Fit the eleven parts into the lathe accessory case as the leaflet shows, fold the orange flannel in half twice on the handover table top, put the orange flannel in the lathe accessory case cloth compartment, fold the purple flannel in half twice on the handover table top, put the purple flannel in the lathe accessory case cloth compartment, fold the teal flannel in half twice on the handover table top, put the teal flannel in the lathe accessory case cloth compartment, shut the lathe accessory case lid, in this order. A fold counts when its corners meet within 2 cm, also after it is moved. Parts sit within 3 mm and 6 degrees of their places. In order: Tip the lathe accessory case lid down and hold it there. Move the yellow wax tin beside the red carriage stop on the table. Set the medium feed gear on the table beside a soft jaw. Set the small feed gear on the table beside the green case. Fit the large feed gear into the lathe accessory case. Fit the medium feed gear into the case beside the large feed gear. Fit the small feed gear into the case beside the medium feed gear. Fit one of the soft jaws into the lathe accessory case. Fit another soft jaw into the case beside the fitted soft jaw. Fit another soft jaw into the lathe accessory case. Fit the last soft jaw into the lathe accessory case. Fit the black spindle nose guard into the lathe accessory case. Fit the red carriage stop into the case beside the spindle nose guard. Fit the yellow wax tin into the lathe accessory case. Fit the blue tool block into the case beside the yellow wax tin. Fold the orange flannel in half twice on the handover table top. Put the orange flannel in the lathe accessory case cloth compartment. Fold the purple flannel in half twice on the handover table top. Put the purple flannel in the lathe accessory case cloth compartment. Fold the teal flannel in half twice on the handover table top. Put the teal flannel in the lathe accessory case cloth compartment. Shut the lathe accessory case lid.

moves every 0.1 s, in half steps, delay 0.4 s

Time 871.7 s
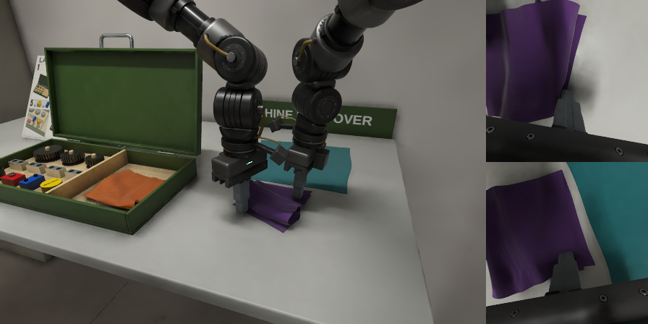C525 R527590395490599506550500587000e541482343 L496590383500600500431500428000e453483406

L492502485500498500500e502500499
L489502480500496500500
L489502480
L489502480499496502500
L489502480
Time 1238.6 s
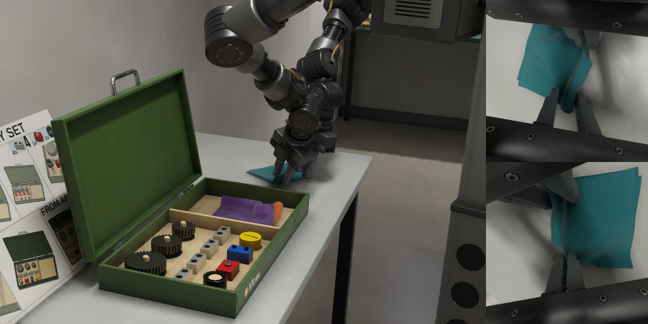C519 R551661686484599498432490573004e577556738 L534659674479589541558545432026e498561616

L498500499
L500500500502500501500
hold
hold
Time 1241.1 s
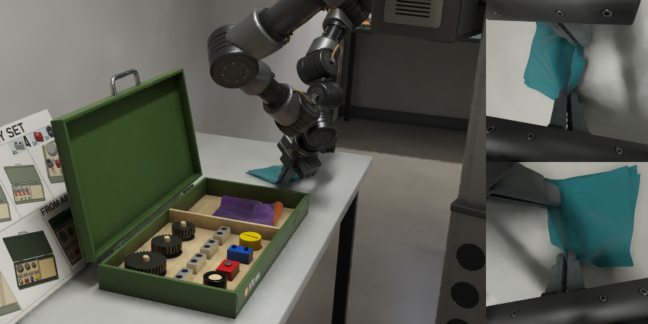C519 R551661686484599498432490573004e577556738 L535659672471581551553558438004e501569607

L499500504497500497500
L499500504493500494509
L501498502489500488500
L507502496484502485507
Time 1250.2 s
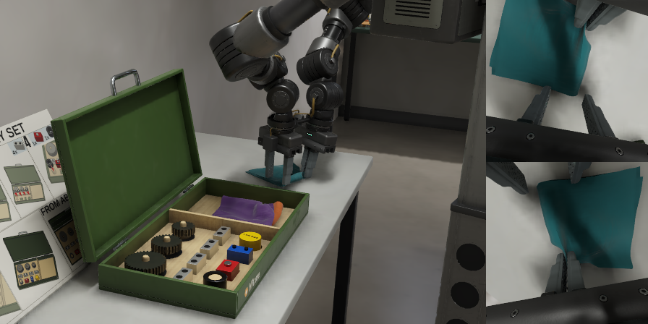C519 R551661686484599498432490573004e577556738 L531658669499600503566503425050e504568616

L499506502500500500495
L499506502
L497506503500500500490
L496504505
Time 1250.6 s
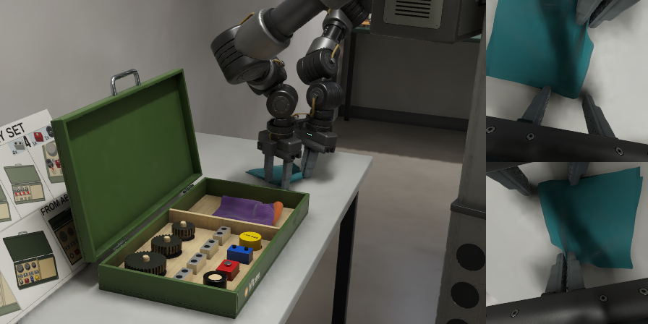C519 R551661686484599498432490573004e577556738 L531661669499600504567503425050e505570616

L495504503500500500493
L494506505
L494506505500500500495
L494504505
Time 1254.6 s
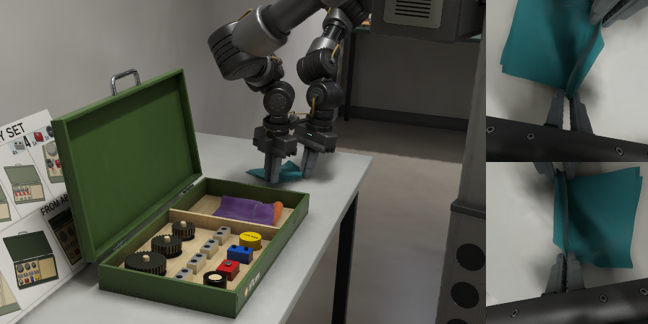C519 R551661686484599498432490573004e577556738 L528659670497600507567507426013e503568616

hold
hold
hold
L501502502
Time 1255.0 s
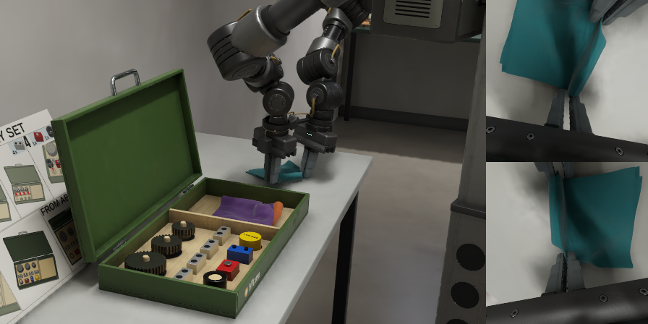C519 R551661686484599498432490573004e577556738 L527659670497600507567507426009e503568615

L501502502500500500495
L501502502500500500495
L502500501500500500495
hold
L502500499
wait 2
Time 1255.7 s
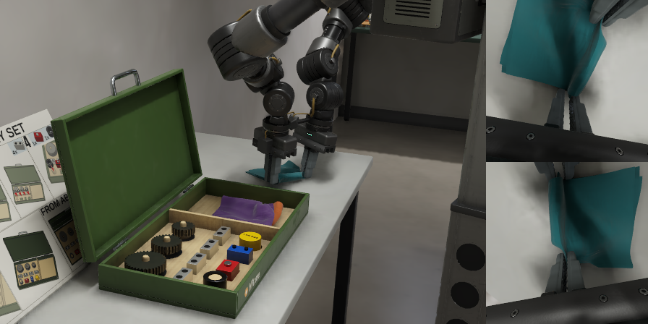C519 R551661686484599498432490573004e577556738 L528660670496600507567507426005e503568615

hold
hold
hold
R501502504 L499496502500502500500
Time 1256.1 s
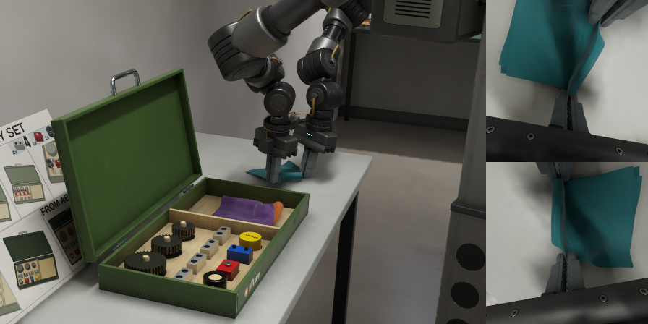C519 R551661686484599498432490573004e577556738 L528660670496600507567507426003e503568615

R499496504500502500500 L499492504500504500500
R498490506500504500500 L496488505
R496486505500504500500 L496486505500504500500
R493482508500504500500 L496482507
R493480510500504500500 L493480508501504502500
R492476512500504500500 L492478512
R492476512500504500500 L492476512500504500500
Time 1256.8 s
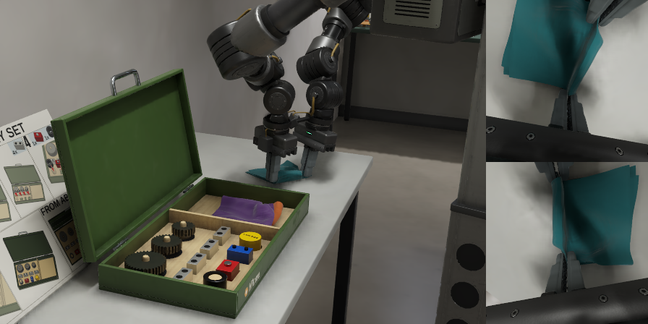C519 R551660687484599498433490574004e577556738 L528658671497600507566507425003e502567616

R490476512500504500500e491476508 L492474514
R490476512501504498500 L490478512500504500500
R492484506 L494486507
R498494501500502500500 L498494501
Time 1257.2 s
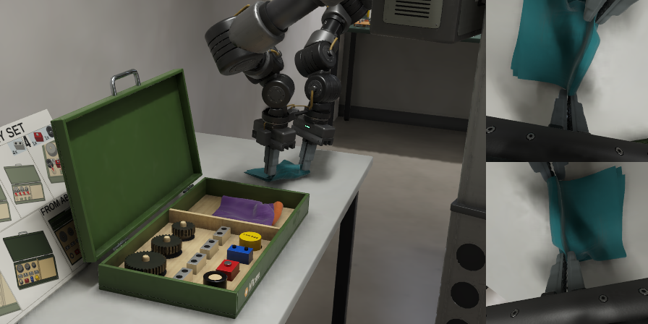C519 R549656689484599498435490576004e577553740 L526654672496600507564509423003e501565617

hold
hold
hold
R496490507500502500500 L496490507500502500500
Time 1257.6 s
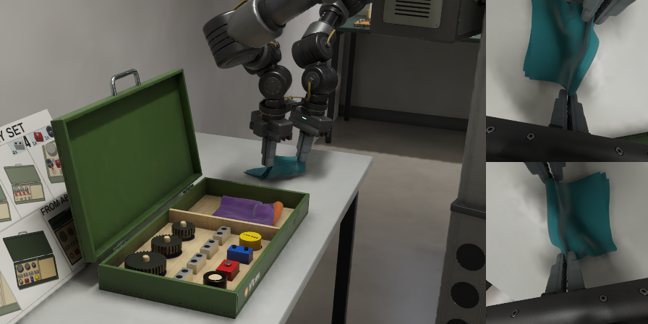C519 R548652691484599499437491577004e575549742 L525650675496600508562508422003e500562618

R490480514 L492480512
R487472517500504500500 L489474517500504500500
R489474517498504499500 L489476517500504500500e491470518
R487474517498504499500 L487476517500504500500e487462521
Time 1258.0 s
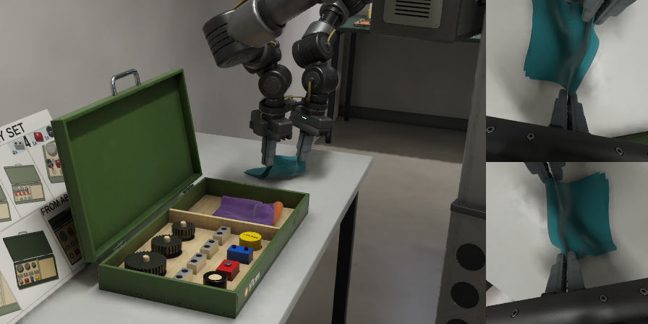C519 R548652691484599499438491578004e575549742 L525650675496600508562508422003e500562619

R486474519500504500500 L486474519e488464519
R487474517 L489474517500502500500e493474517
R486474519 L486474519e492470519
R486474519 L486474519e492464521
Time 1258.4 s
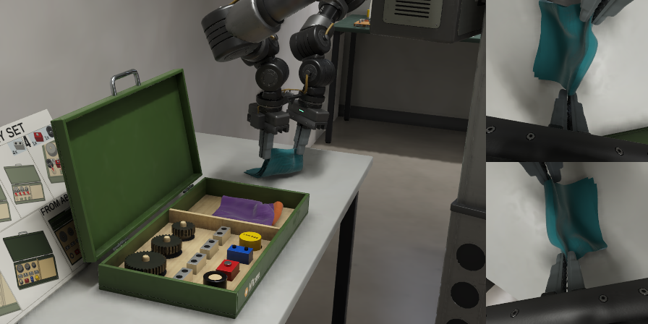C519 R546647694484599499439491579004e575545744 L523645678496600508560508421003e499558621

R486474519 L486474519e492466519
R486474519 L488474519
R489474517 L489474517
R490472514 L489470516e494468513
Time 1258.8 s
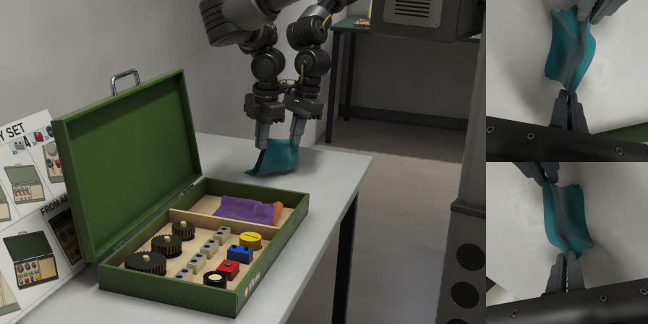C519 R543642698484599499441491580004e575541747 L520640681496600508559509420003e497552625

R493470510 L490468512e492460514
R493468508 L494468507e490460512
R496466505 L497466503e491460510
R501464498 L501464498e490458507
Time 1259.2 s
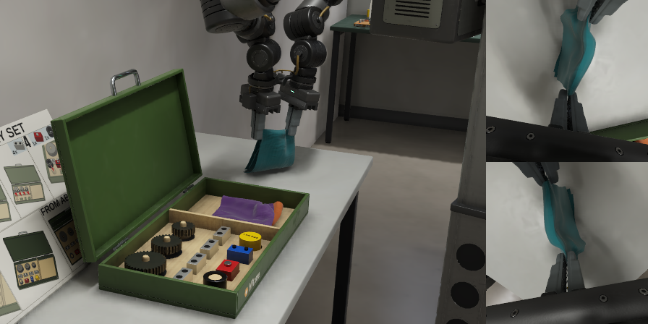C519 R540636702484599499441491580004e575536749 L517635685496600508559508420003e496546628

R504464495 L504464495e489460503
R507464490 L507464490e489460503
R510464488 L508464488e491458503
R510464488 L510464488e491458502
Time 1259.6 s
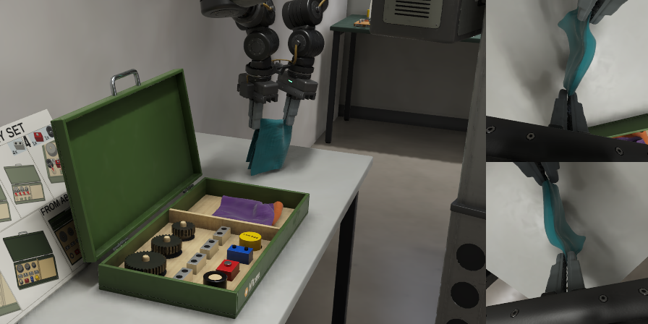C519 R539630703484599499441491580004e575531751 L516628687496600508559509420003e494538631

R510464488 L510462488e491454502
R510464488 L510464488e493456502
R508464488 L508464488e494460500
R508462488 L508464488
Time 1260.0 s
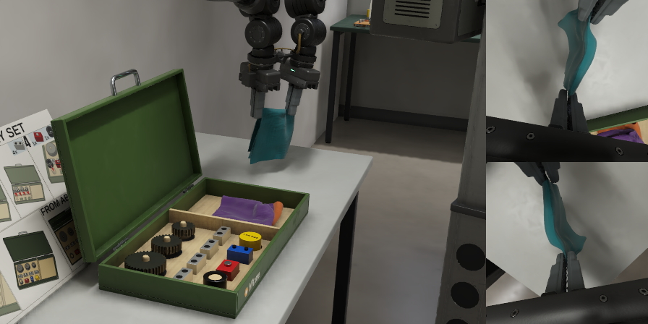C519 R540622702484599499441491580004e574526752 L517621685496600508559509420003e492530632

R508466486 L508466488
R506478493 L506478493
hold
R500500500
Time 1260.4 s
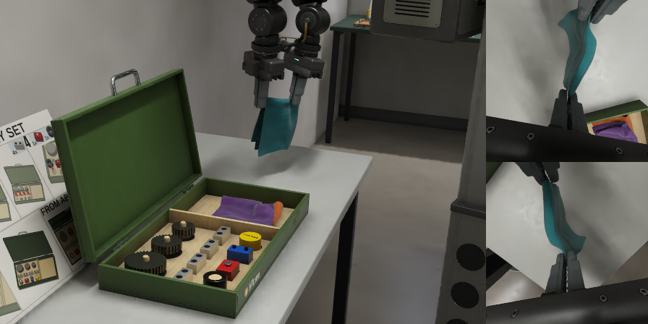C519 R542615700484599499441491580004e573520751 L519613683496600508559509420003e490521632

hold
hold
hold
L501498498
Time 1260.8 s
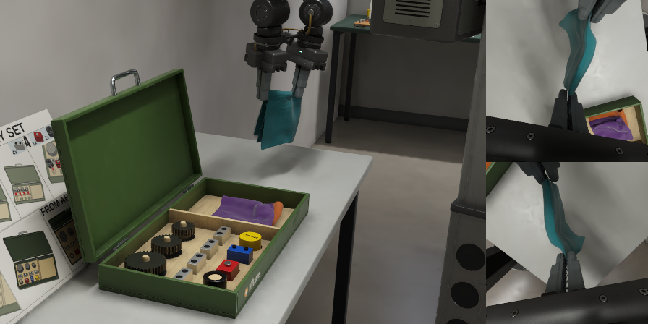C519 R543610698484599499441491580004e572517751 L520609681496600508559509420003e489517631

L501498498
hold
hold
hold
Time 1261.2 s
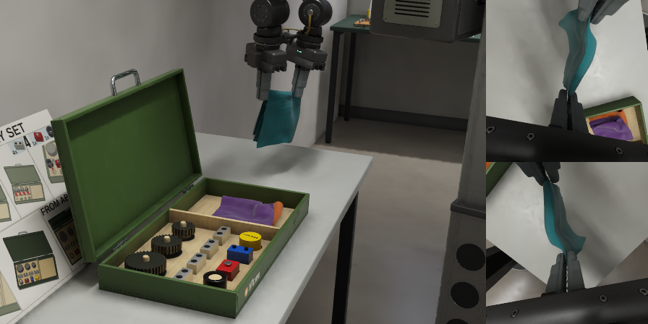C519 R543610698484599499441491580004e572517751 L520609682496600508559508420003e489517631

hold
hold
hold
hold
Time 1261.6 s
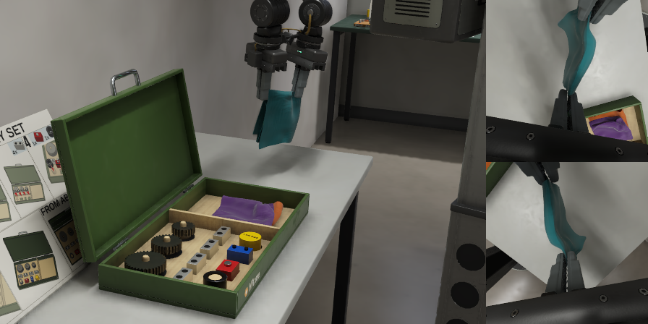C519 R543610698484599499441491580004e572517751 L520609681496600508559509420003e489517631

hold
hold
hold
hold
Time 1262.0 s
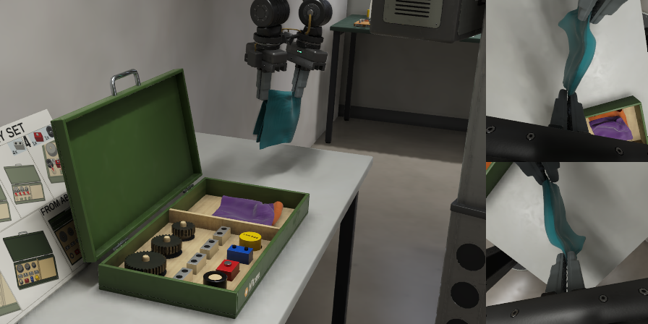C519 R543610698484599499441491580004e572517751 L520609681496600508559509420003e489517631

hold
hold
hold
B500500502
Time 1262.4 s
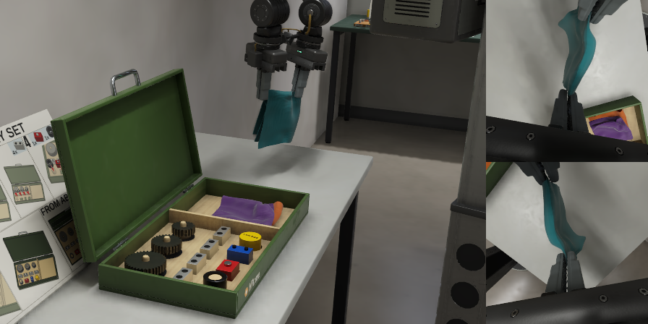C519 R543610698484599499441491580004e572517751 L520609681496600508559509420003e489517631

B500500509
B500500522
B500500538
L497500495 B500500551
R497500495 B500500561
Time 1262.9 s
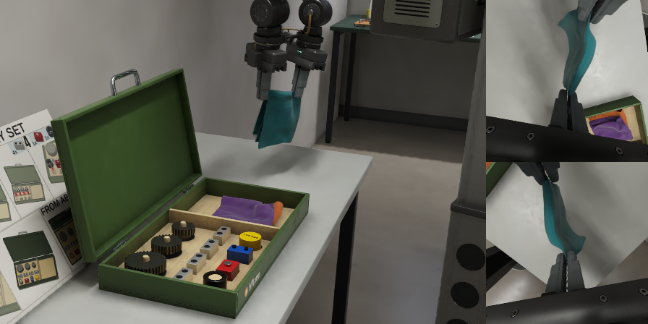C519 R543610698484599499441491580004e572517751 L520609681496600508559508420003e489517631

R497500495 B500500568
B500500576
L502498499 B500500580
B500500580
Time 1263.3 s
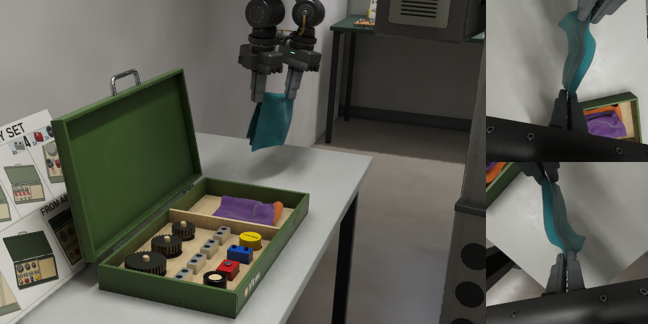C519 R536610691484599498434491574004e560517746 L515609672495600507566508426003e489517619

B500500578
B500500573
B500500568
B500500558
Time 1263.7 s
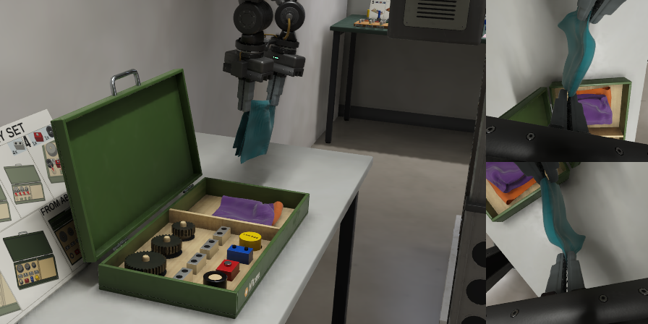C519 R524610671485599494420491559004e537517730 L508609649494600506580508441003e494517591

B500500548
L501500502 B500500534
L501500504 B500500521
R501500504
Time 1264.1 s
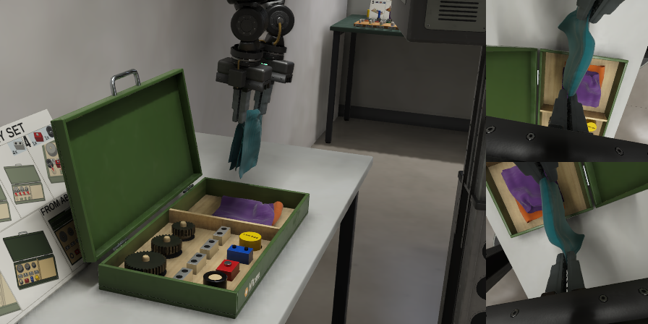C519 R517610649486599492409491541004e517517710 L505609624493600505591509459003e504517565

hold
hold
L499500502
hold
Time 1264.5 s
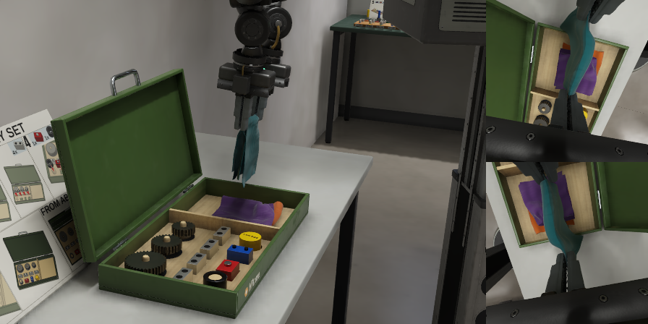C519 R515610638487599490405491530004e508517698 L506609611492600504595509469003e511517553

hold
hold
hold
hold
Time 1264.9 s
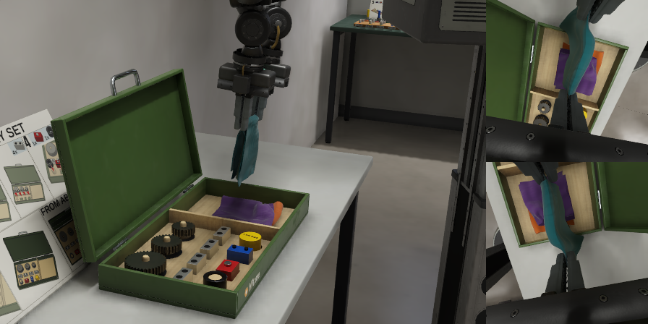C519 R515610638487599490405491530004e508517698 L506609612492600504595508469003e511517553

hold
hold
hold
hold
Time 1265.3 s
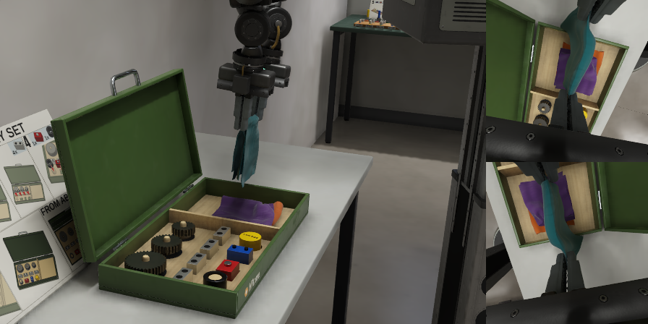C519 R515610638487599490405491530004e508517698 L506609611492600504595509469003e511517553

hold
R494500498500502500500 L492500500
R486500498 L484500497500502500500
R480502496500504500500 L478502496500504500500
